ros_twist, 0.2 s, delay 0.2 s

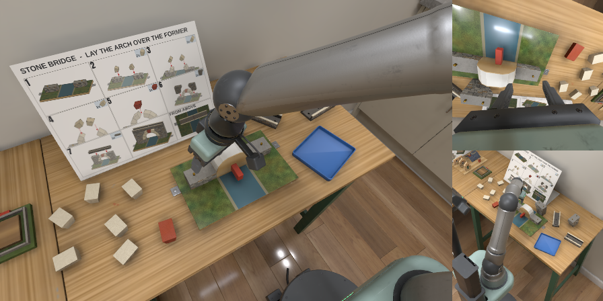R 522 265 127, 21 15 -96, -33 94 8, 62. Camera 247 386 598, 48 -29 -82, -48 -88 3

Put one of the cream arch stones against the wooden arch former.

twist: {linear: {x: 0.078, y: 0.188, z: -0.050}, angular: {x: 0.16, y: -0.15, z: 0.61}}
gripper: {position: 0.062}
